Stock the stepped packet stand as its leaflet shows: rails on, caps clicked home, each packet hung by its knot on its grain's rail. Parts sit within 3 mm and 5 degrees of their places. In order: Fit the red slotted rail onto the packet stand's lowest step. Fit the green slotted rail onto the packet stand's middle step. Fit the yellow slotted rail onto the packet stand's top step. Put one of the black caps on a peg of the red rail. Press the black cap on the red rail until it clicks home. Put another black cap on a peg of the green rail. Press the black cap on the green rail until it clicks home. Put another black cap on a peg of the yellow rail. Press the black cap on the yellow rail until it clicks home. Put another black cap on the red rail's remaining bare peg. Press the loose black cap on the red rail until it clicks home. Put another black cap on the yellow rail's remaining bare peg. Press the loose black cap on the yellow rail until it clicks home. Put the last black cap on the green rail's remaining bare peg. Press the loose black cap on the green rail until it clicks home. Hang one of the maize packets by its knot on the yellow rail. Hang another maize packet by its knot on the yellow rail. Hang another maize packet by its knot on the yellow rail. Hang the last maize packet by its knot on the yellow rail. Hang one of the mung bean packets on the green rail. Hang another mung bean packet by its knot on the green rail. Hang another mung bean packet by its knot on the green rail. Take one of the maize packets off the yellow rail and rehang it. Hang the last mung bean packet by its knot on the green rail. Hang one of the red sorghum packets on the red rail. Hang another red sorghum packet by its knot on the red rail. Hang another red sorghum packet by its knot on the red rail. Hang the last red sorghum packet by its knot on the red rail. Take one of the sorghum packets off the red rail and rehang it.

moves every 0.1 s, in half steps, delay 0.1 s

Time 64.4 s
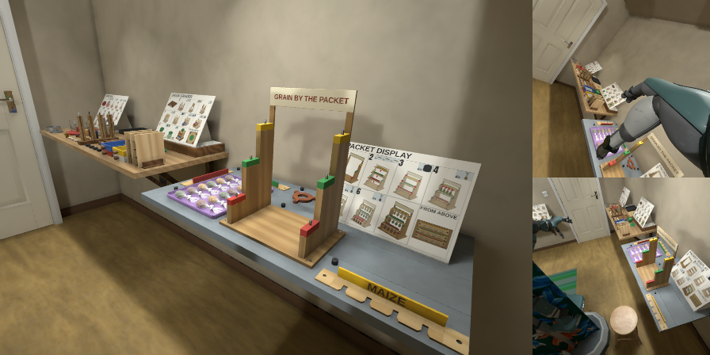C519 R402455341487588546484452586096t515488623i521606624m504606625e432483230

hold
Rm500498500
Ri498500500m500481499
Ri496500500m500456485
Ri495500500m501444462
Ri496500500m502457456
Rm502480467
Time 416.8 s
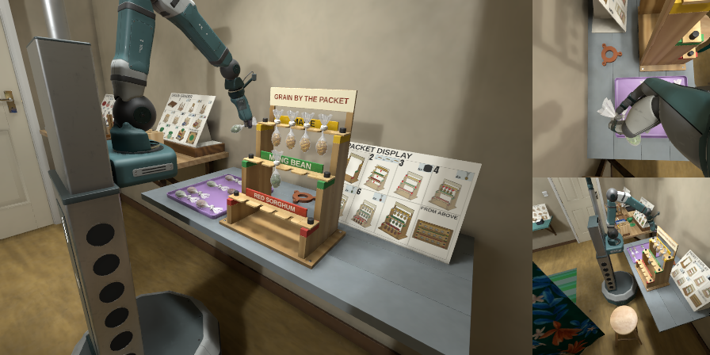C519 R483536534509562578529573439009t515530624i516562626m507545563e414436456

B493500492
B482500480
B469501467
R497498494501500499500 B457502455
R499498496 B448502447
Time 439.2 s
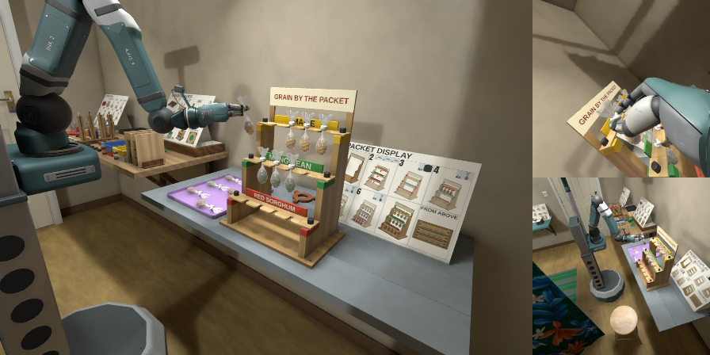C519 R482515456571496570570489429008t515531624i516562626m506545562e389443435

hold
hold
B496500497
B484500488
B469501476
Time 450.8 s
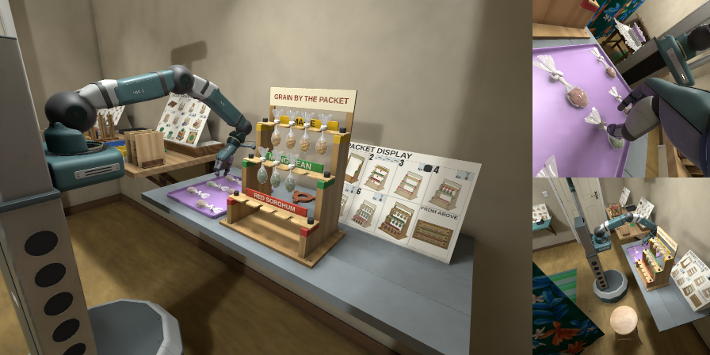C519 R455591523481598502445491417020t515523624i515571625m506544574e424495493

R499514501499502499500
R496532504496504496500t500504499i500496499m500500499
R493546504496504496500t500499500i499500500m500500501
R494552503496504496500t500503500i500497500m500500499
R494546500t500502501i500497501m500500501
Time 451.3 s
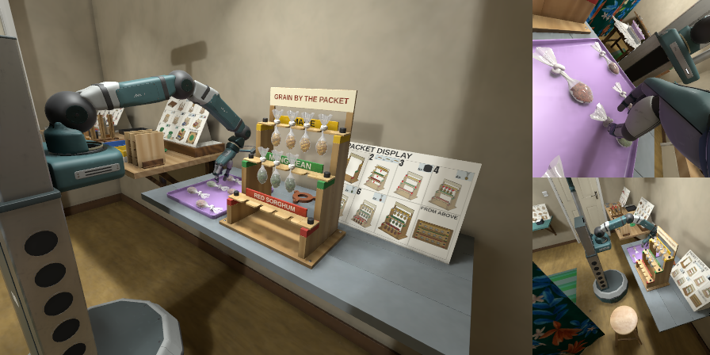C519 R454599523484599500443490418018t515524624i515570625m507544574e424500495

R497534500500502497500i500496500
R497516500t500503500i500495500
R499504499t500505500i500494500
hold
Rt500504500i501494500
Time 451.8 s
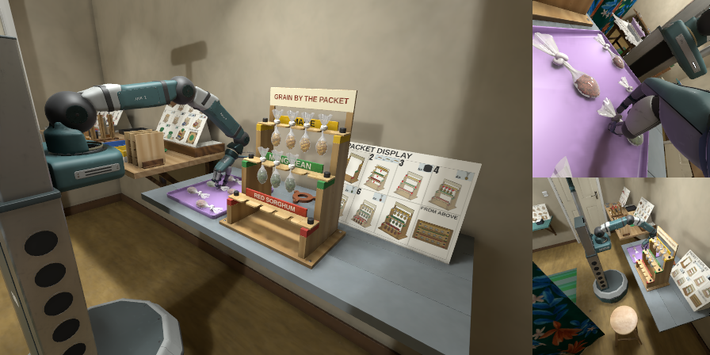C519 R453605523485599499442491419011t515528624i515564626m507544574e424504496

Rt500501499i500497499
Rt500505499i501493498m500500498
R500496500t501509498i501491497m500500497
R501480501
R503458503500498503500t501511497i502491497m500500497
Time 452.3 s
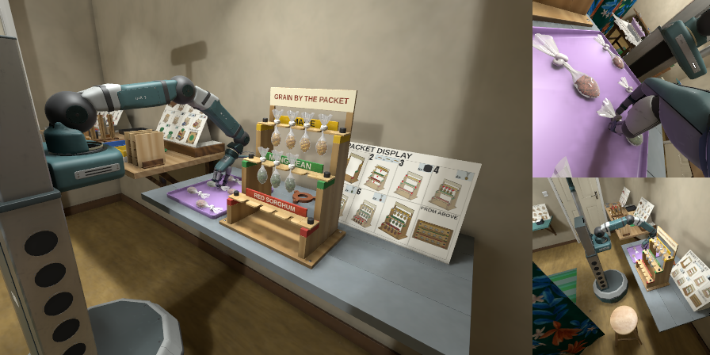C519 R454604523485599499442491419009t515529624i515562625m507544572e424504496

R508434514496494510500m500500497
R514422528494490517500m500500497
R510426538510482510500t501509498m500500497
R500438540530476499500
R490458524540478486500m500500497
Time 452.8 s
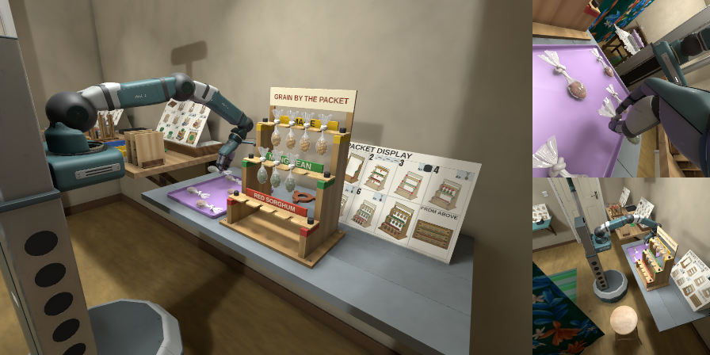C519 R456586530478598502451491413008t515530624i516562625m507544568e423501496

R486480508540484478500
R489490500531490480500m500500497
R492492497521494485500
R496496499511496492500m500500497
hold
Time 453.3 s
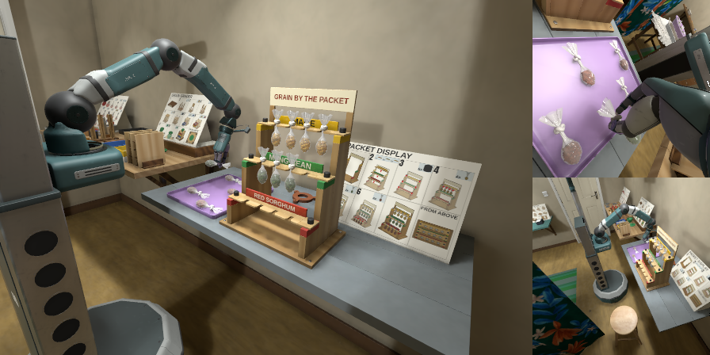C519 R453582533492596528463524410009t515530624i516562625m507544565e415476490

hold
hold
R486506491497500503500
R468512479493500504500
R444516466490498507500
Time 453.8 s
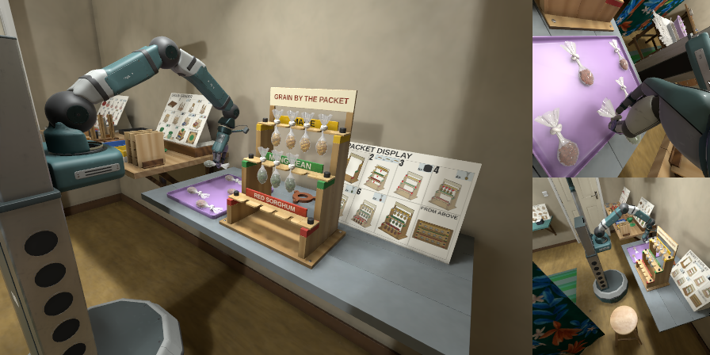C519 R451583531491596527464522410009t515530624i516562625m507544563e414475490

R427520454486496508500
R421520449483496511500
R424520449483496511500
R439514459486498508500
R459508470490498504500
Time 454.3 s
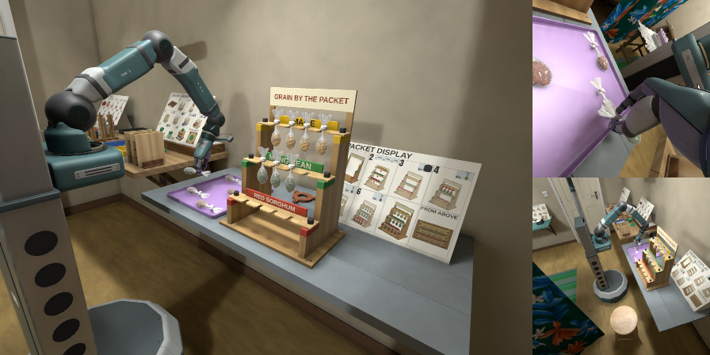C519 R431588519483598514465507407009t515530624i516562625m507544563e409471490

R482504484
R497500494499500501500
R501500499499500501500t502510498m500501500
R500500500
B500500498
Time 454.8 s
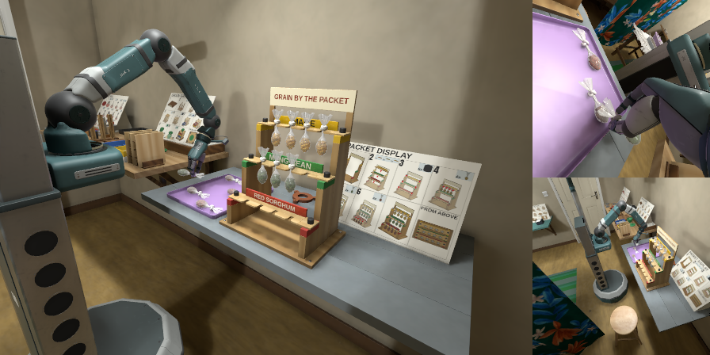C519 R427589516481598511466504406009t516530625i516562625m507545563e407470490

B496500490
B490500475
R501498496 B484501458
B479501444
R503500497 B475501437
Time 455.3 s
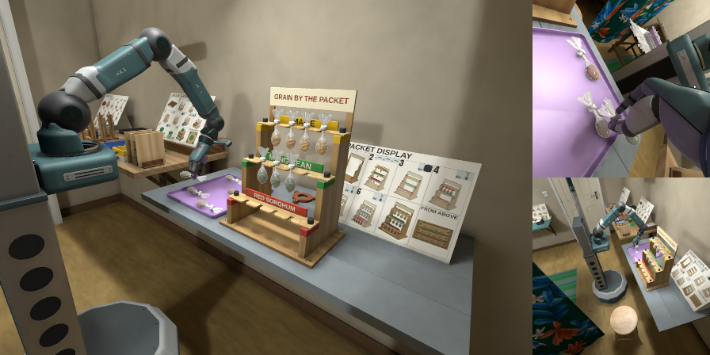C519 R432588505482598512457504410009t516530625i516562625m507545563e410470484

B474501436
B476501439
B480501448
B485501461
B491500479
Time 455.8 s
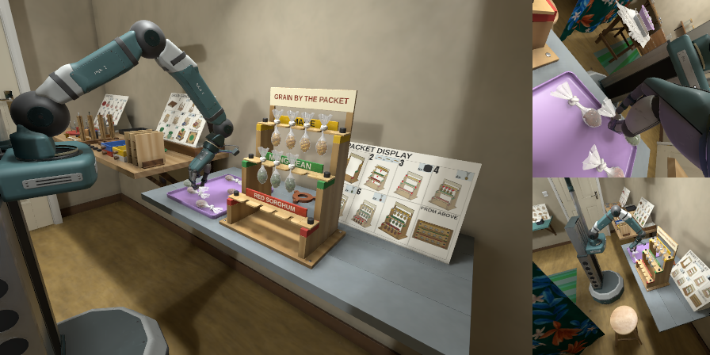C519 R440588477485598516438504421009t516530625i516562625m507545563e414470461

R500500503 B494500499
R499500504 B487500517
R497500503 B474499534
B462499548
R494498500 B453498558
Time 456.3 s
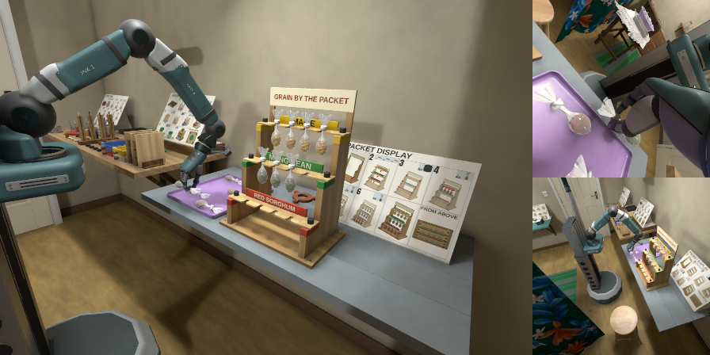C519 R430589476484598515442503418009t516530625i516562625m507545563e407470457

B447497565
B444497568
B446497565
B452497558
B461498547
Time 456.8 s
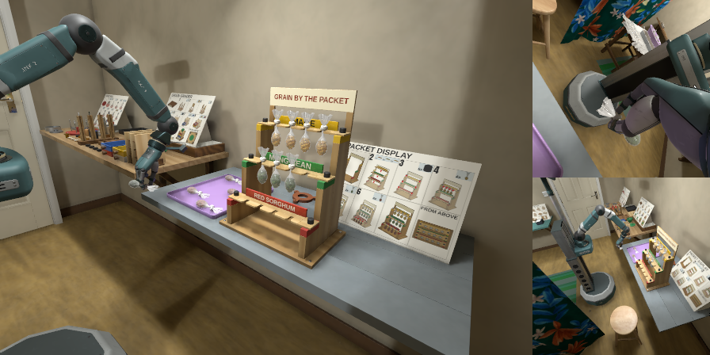C519 R389588476482598511464504407009t516530625i516562625m507545563e372470452

B473499531
B487500515
R507502501
hold
hold
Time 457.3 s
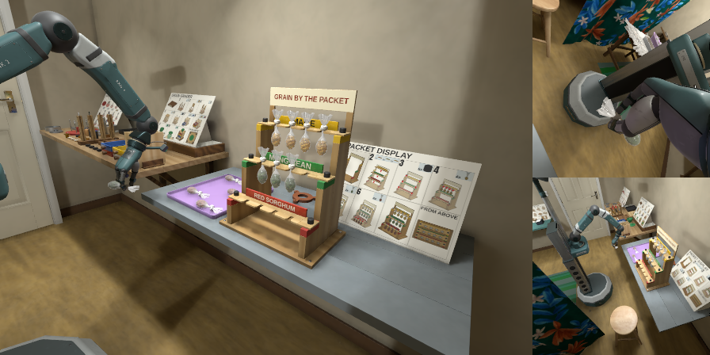C519 R377589473481598510471504404009t516530625i516562625m507545563e358470447

hold
hold
R517496494507500499500
R538490487516502499500
R564482476525502494500
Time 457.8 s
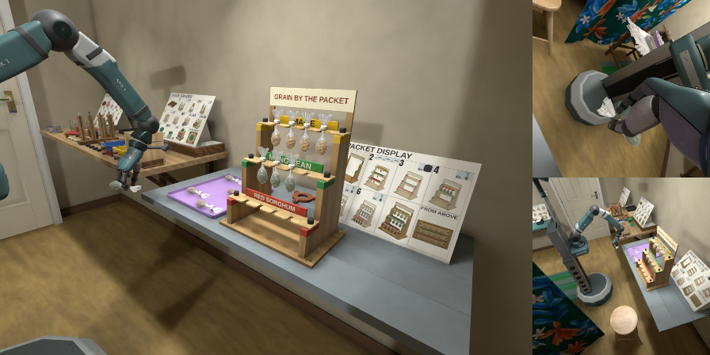C519 R379588473481597513471507405009t516530625i516562625m507545563e359469446

R585476467534500492500
R596470458537500486500
R601468454537498483500
R601468454534496478500
R602468455533494473500
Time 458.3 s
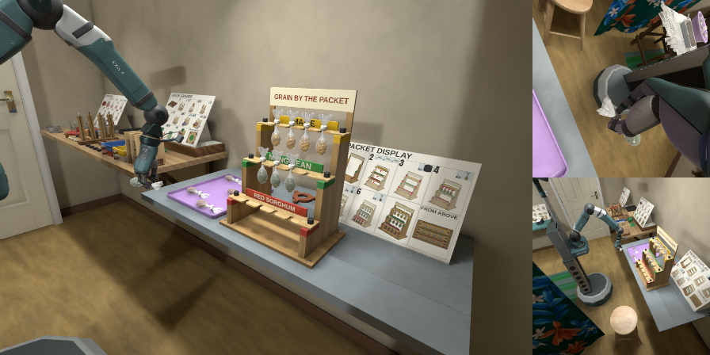C519 R405581462491590543475540412009t516530625i516562625m507545563e365459428

R602468455528492469500
R605468455524492468500
R605468455520490466500
R608468455517490463500
R606468454514492460500t500510497i500491498
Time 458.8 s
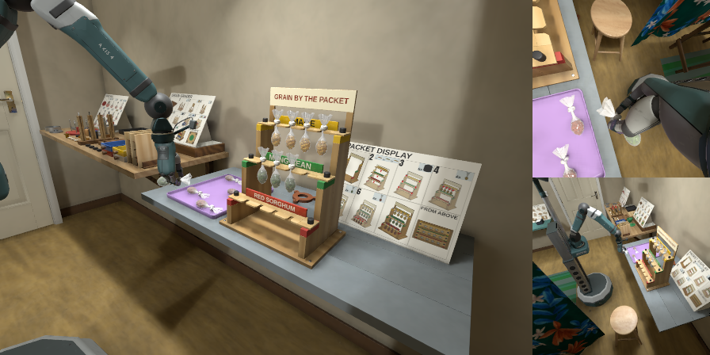C519 R434572450511577563497563423009t516530625i516562625m507545563e367453413

R608468453510492459500
R608468453507492459500
R606468451504492456500
R605468450503494455500
R604468451502494453500
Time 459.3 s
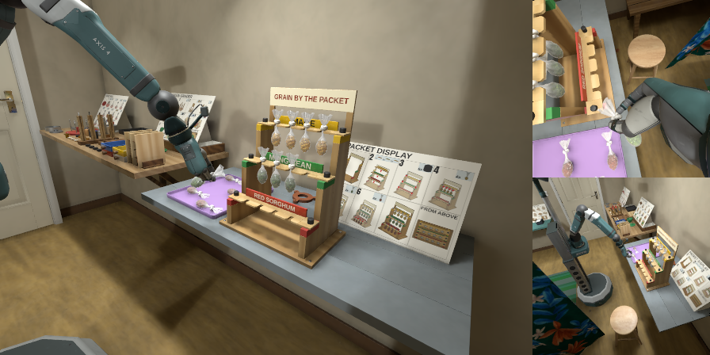C519 R464562438533564570529564428008t516531624i515563626m507545563e371453405

R604470451499496453500
R602470453497496452500
R605472455496498450500
R606478457495498449500
R609484462495500449500
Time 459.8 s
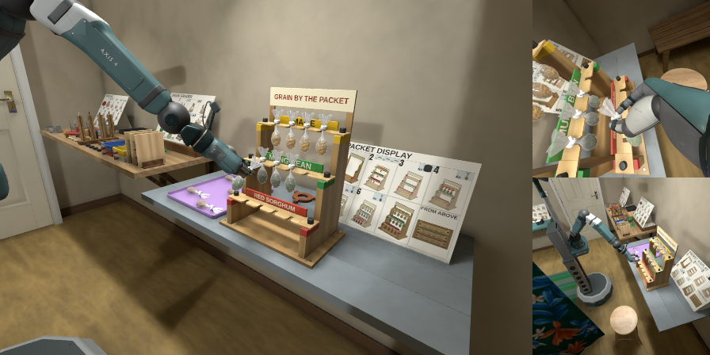C519 R492553426554547570555542428008t516531624i515563626m507545563e379459400

R608490470495500449500
R602500472495500452500
R591508478495502455500
R568510483497502463500
R544510488499502473500
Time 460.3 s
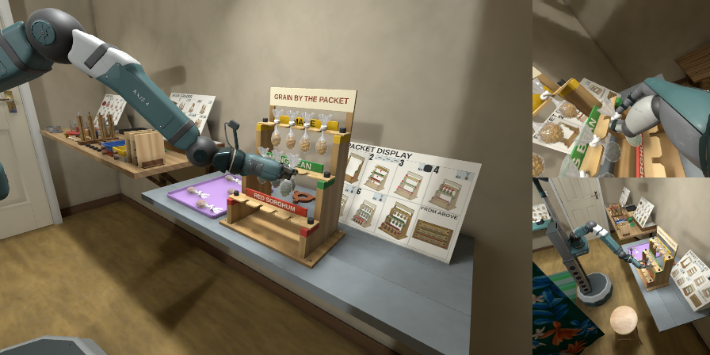C519 R520551418570524568567511427008t516531624i515563626m507545563e395479397

R521506493
R507502499500500494500
hold
hold
R500500483500502500500
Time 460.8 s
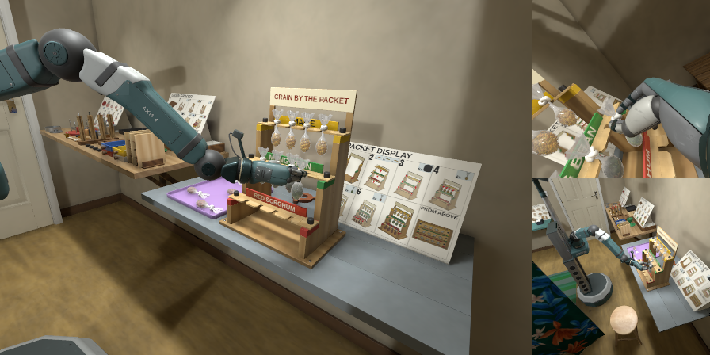C519 R524552417572518567568504426008t516531624i515563626m507545563e399488397

R502500465499506499500
R502500442499508499500
R499502422497510497500
R495500407496514496500
R494500394496514499500
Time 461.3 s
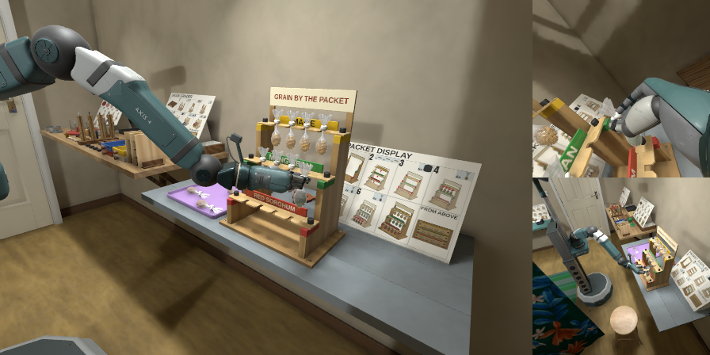C519 R524552403577518562562501422008t516531624i515563626m507545563e399487392

R492500398496514499500
R492502412496512499500
R495500435497510497500
R495500455499506499500
R497500475
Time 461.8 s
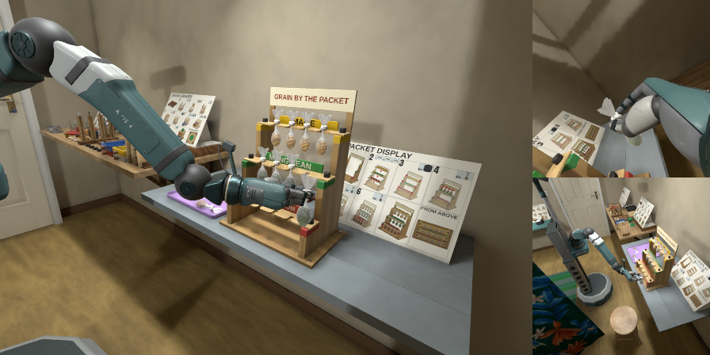C519 R522552380583518552554498416008t516531624i515563626m507545563e399486383

R500500492t500508498i502489497
R500500497500500500500
hold
hold
hold
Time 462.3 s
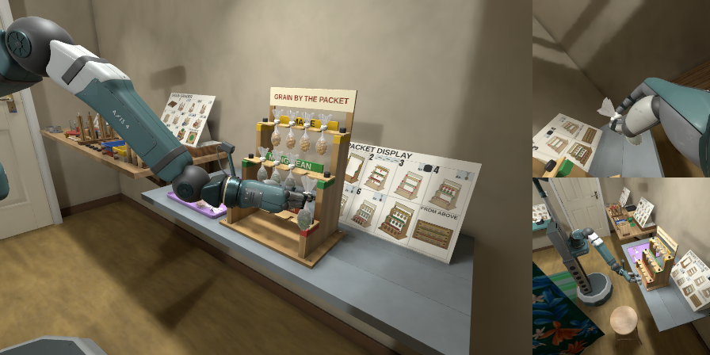C519 R522552378584519551553498415009t516530624i516563626m507545563e398486381

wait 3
B503500504
B511500516
B519500527
R500502506 B519500526
B511500514
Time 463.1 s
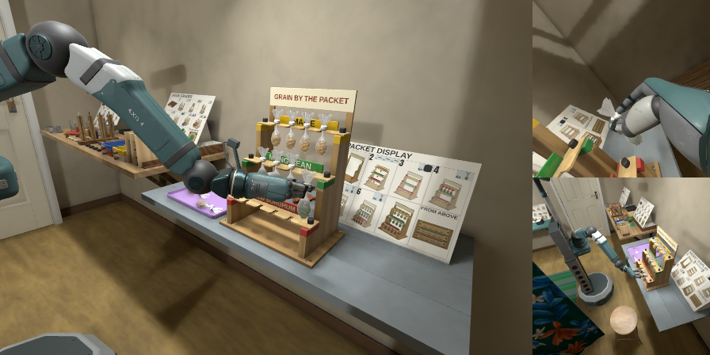C519 R525552395581519556557497418009t515530624i516563626m507545563e400486389

R499498493
hold
hold
hold
hold
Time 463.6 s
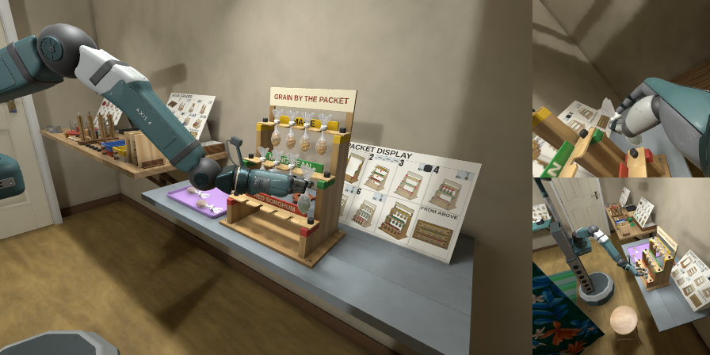C519 R525552398580519557558497419009t515530624i516563626m507545563e402486393

hold
hold
R498500518503498500500
R498500538503494500500
R500498562503492500500
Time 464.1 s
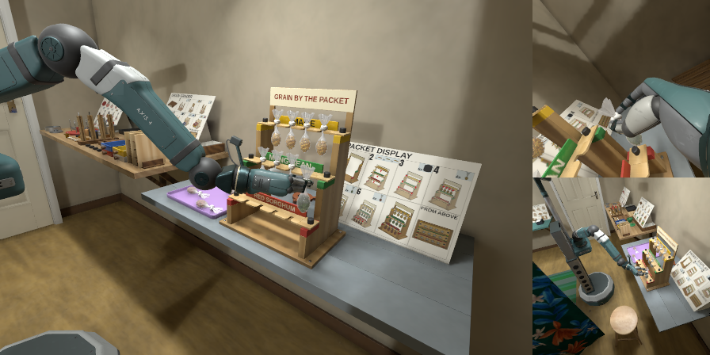C519 R525552401579518558559499420009t515530624i516563626m507545563e402486394

R498496575504490501500
R495498566504490501500
R495500549504494501500
R497502528503496500500
hold
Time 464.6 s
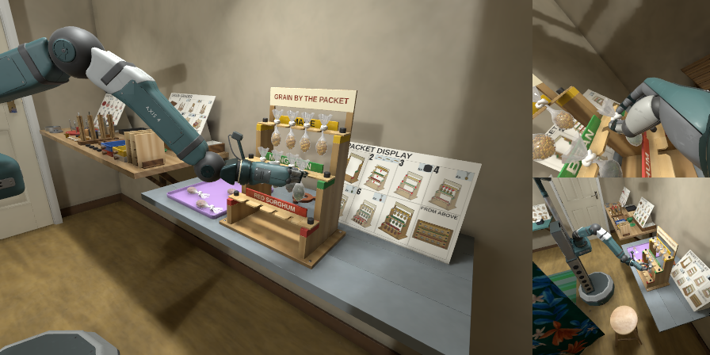C519 R524552417575517565565502424009t515530624i516563626m507545563e401486400

hold
hold
R508498511499498501500
R517498520
R520500526499496501500
R520500526
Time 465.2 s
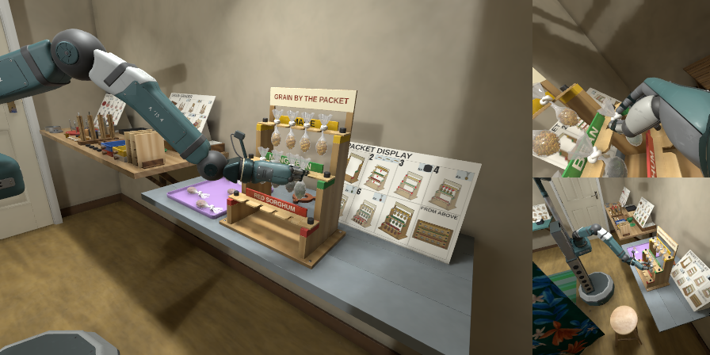C519 R526552419574517565566502425009t515530624i516563626m507545563e402487402

R518500521500498500500
R514500517500498500500t500507498i501492498
R510502513t500502499i500497499
R506504509t500499500i500501500
R503506503500500500500t500497500i500503500
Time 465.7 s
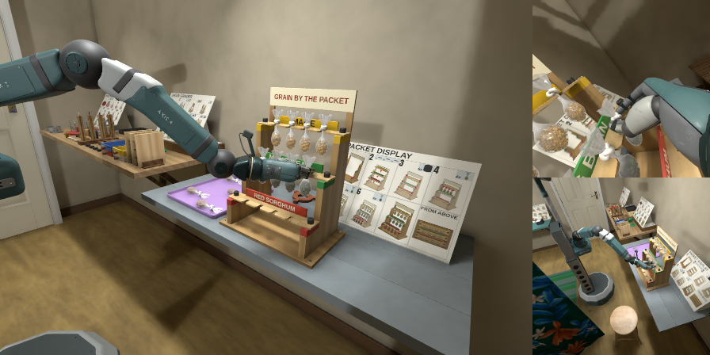C519 R530552425572518567568502427009t515530624i515563626m507545563e403492404

R501502501t500495500i500505500
Rt500492500i500509499m500498503
Rt500495500i500506499m500497505
Rm500498508
hold
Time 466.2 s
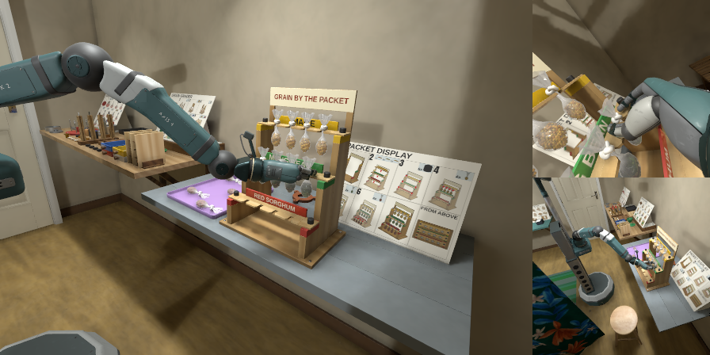C519 R531553425572518567568502427019t515523624i515571625m507543565e404493404

R492498491m499501506
R477494480500502500500
R459494473503504509500i500499500
R439500473507504521500
R424510485511504537500m500501501
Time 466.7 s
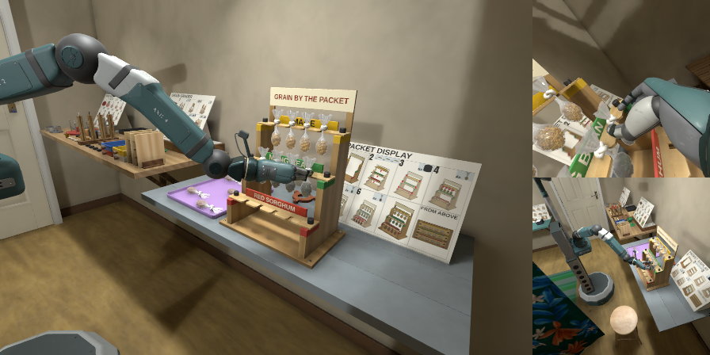C519 R526552422572519566567504426020t515522624i516572625m506543573e402487403

R414522501515506550500
R411530515517506557500
R409534522517506559500
R409536531515508561500
R411536538512508561500
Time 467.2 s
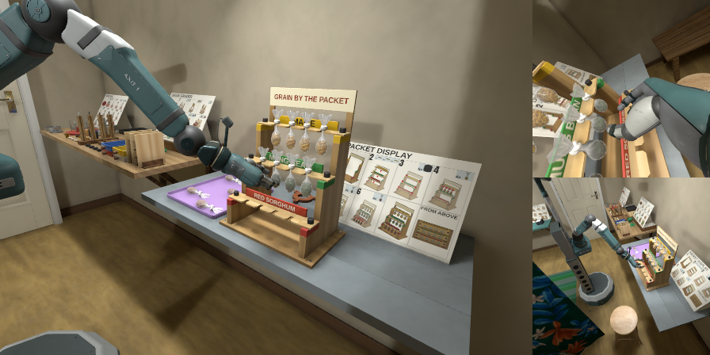C519 R503559422564539567552541426020t515522624i516571625m506544574e390468403

R415536542508510559500
R415536545508512559500
R416534549504514558500
R413532552501514558500
R413530552497516557500
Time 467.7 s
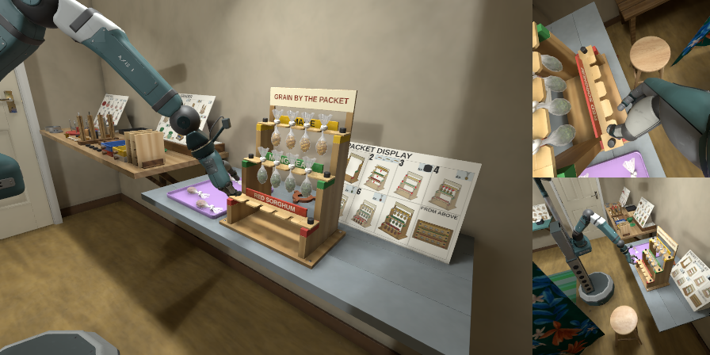C519 R479570433544562565514567427020t515522624i516571625m506544574e384461408

R411530552493518555500
R411530552488518554500
R409532550484518552500
R409532550479518549500
R409532548476516547500
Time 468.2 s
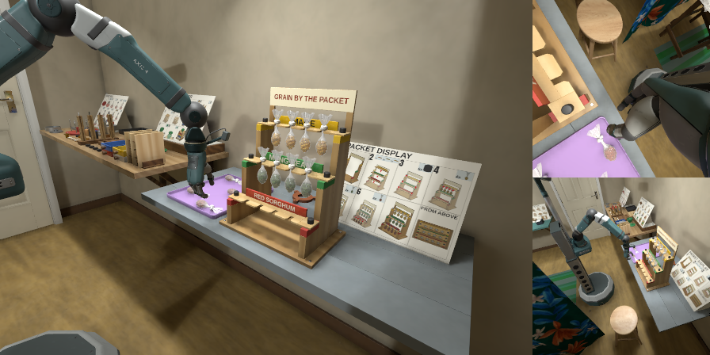C519 R454579446518582555469558425020t515522624i516571625m506544574e384464418

R409532548470514544500
R411534549464514541500
R416532546463510537500
R422528541462508532500
R438520531467506524500
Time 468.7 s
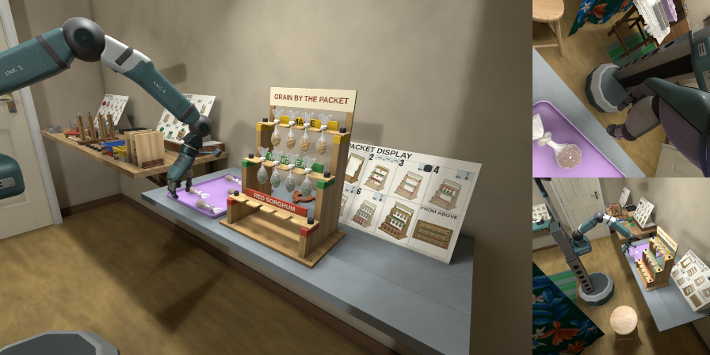C519 R428588459490595528442517420020t515522624i516571625m506544574e387477434

R456514521476502515500
R474508511486500508500
hold
R500502497499500501500
R500500497
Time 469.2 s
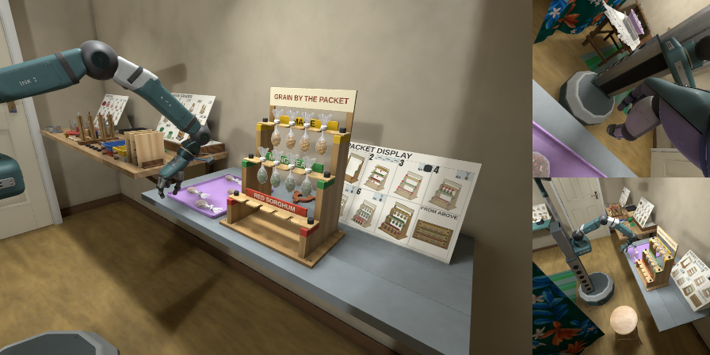C519 R417591464478597510439494421020t515522624i516571625m506544574e386486442

hold
R500500500 B505500500
B516500499
B530500499
B543500500
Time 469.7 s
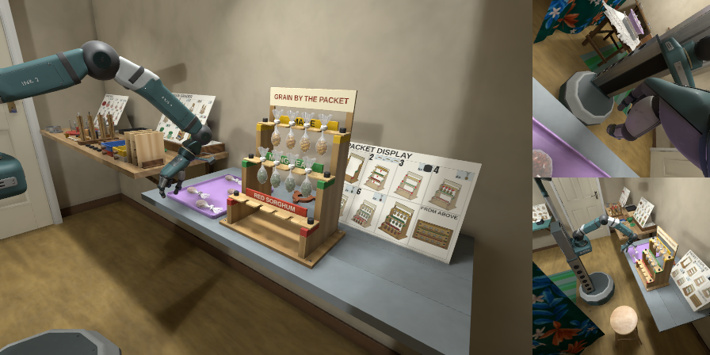C519 R419591466478597510439494421020t515522624i516571625m506544574e388487445

B553500500
B556500500
B555500499
B549500499
B540500499
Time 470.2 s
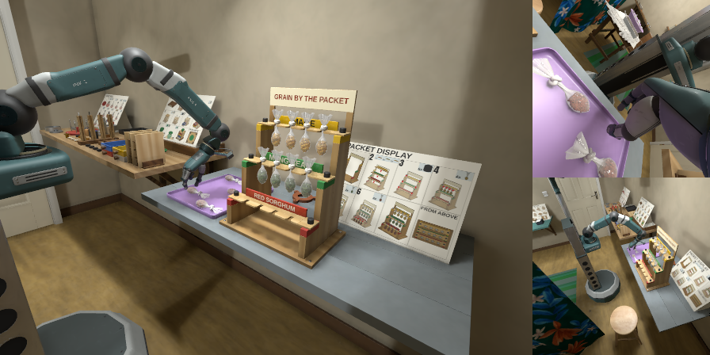C519 R432591490478597510439494421020t515522624i516571625m506544574e402487468

B526500499
B511500499
hold
hold
hold
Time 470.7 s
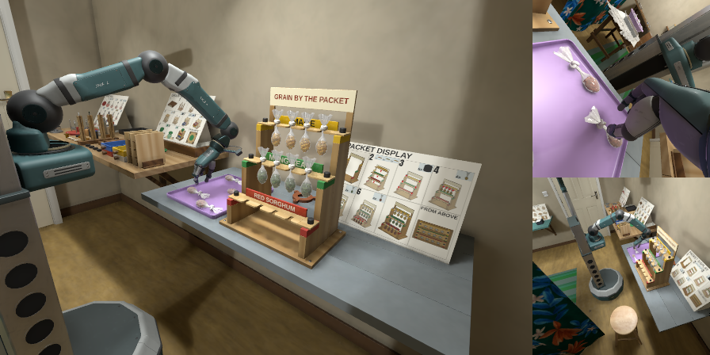C519 R438591500478597510439494421020t515522624i516571625m506544574e407487479

hold
hold
R499514501499500499500t500501500i500501500
R496532504497502497500t500505500i500497500m500500499
R493546507497502497500t500501500i499501500m500500501
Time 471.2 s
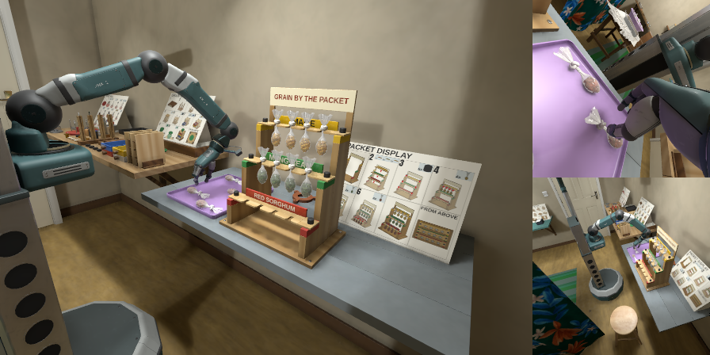C519 R438592500478597510438494422020t515522624i516571625m506544574e408487479

R491552506497500497500t500504500i500497500m500500499
R493546504t500504500i500497500m500500501
R496532501
R497516500t500504500i500496500
Rt500504500i500496500
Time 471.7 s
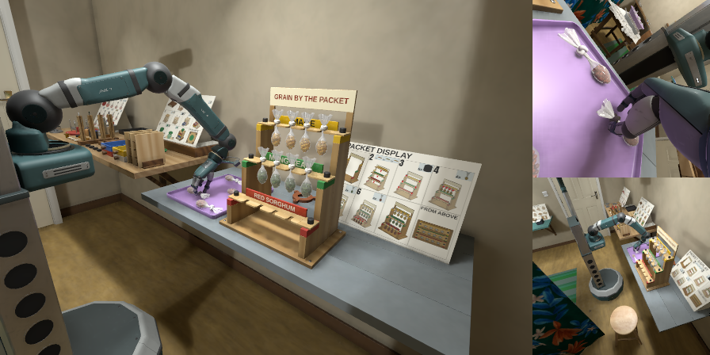C519 R436604501479598508437493422013t515528624i516568625m506544574e409495482

Rt500504500
Rt500504500i500496500
R500500500t500501499i500498499
Rt500505498i500494498m500500498
Rt501508497i501492497m500500497
